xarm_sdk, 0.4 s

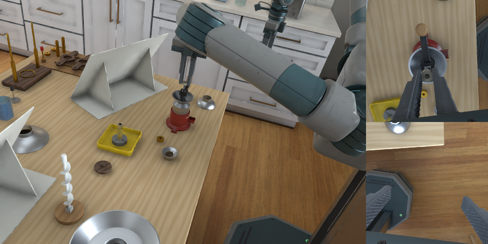R 419 -369 258, 0 0 -100, 0 -100 0, 128. L 624 -24 205, 0 0 -100, -98 -21 0, 19. Base. Camera 218 970 791, 29 -76 -59, -88 -45 14
right.set_servo_cartesian([419.0, -369.3, 258.2, -179.9, 0.1, 0.0])
right.set_gripper_position(850)
left.set_servo_cartesian([624.1, -23.9, 205.3, 179.9, -0.1, -77.7])
left.set_gripper_position(128)
base.move(0.0, 0.0, 0.0)

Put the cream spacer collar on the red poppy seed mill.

right.set_servo_cartesian([419.0, -369.5, 258.1, -180.0, 0.0, 0.0])
left.set_servo_cartesian([622.9, -23.5, 182.5, 179.9, -0.1, -77.7])
left.set_gripper_position(0)
base.move(0.1, 0.1, 0.0)
